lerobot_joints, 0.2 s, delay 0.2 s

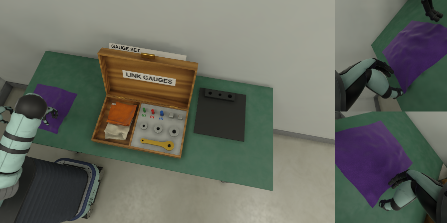R joints 115 44 -126 117 96 -48 106, 382 -110 75, -46 0 -89, 89 0 -46, 44, tips 13 11 104, 18 68 106, 3 68 105. L joints 97 52 -107 138 71 -87 144, 349 112 88, -13 0 -99, -99 0 13, 43, tips 12 -12 105, 18 -67 105, 3 -67 105. Torso joints 296. Base. Camera 167 -817 1107, 35 7 -93, 20 -98 0
{"right_j1.pos": 114.5, "right_j2.pos": 43.7, "right_j3.pos": -126.1, "right_j4.pos": 117.2, "right_j5.pos": 96.3, "right_j6.pos": -48.0, "right_j7.pos": 106.3, "right_grip.pos": 55, "right_thumb_x.pos": 12.7, "right_thumb_y.pos": 11.0, "right_thumb_z.pos": 104.2, "right_index_x.pos": 17.7, "right_index_y.pos": 67.6, "right_index_z.pos": 105.5, "right_middle_x.pos": 3.0, "right_middle_y.pos": 68.0, "right_middle_z.pos": 105.4, "left_j1.pos": 97.1, "left_j2.pos": 51.6, "left_j3.pos": -107.3, "left_j4.pos": 138.1, "left_j5.pos": 71.0, "left_j6.pos": -87.2, "left_j7.pos": 144.2, "left_grip.pos": 54, "left_thumb_x.pos": 12.3, "left_thumb_y.pos": -11.5, "left_thumb_z.pos": 104.7, "left_index_x.pos": 18.1, "left_index_y.pos": -67.4, "left_index_z.pos": 105.0, "left_middle_x.pos": 3.3, "left_middle_y.pos": -67.4, "left_middle_z.pos": 105.2, "t1.pos": 295.7, "forward.pos": 0.0, "left.pos": 0.0, "turn_left.pos": 0.0}

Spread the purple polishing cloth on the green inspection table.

{"right_j1.pos": 116.2, "right_j2.pos": 45.0, "right_j3.pos": -127.1, "right_j4.pos": 124.1, "right_j5.pos": 74.7, "right_j6.pos": -53.1, "right_j7.pos": 128.2, "right_grip.pos": 55, "right_thumb_x.pos": 12.8, "right_thumb_y.pos": 10.8, "right_thumb_z.pos": 104.2, "right_index_x.pos": 17.7, "right_index_y.pos": 67.3, "right_index_z.pos": 105.6, "right_middle_x.pos": 3.0, "right_middle_y.pos": 68.2, "right_middle_z.pos": 105.4, "left_j1.pos": 96.9, "left_j2.pos": 52.5, "left_j3.pos": -106.2, "left_j4.pos": 133.8, "left_j5.pos": 68.6, "left_j6.pos": -85.5, "left_j7.pos": 140.3, "left_grip.pos": 54, "left_thumb_x.pos": 12.5, "left_thumb_y.pos": -12.1, "left_thumb_z.pos": 104.7, "left_index_x.pos": 18.1, "left_index_y.pos": -67.7, "left_index_z.pos": 105.0, "left_middle_x.pos": 3.3, "left_middle_y.pos": -67.4, "left_middle_z.pos": 105.2, "t1.pos": 295.6, "forward.pos": 0.0, "left.pos": 0.2, "turn_left.pos": 0.0}
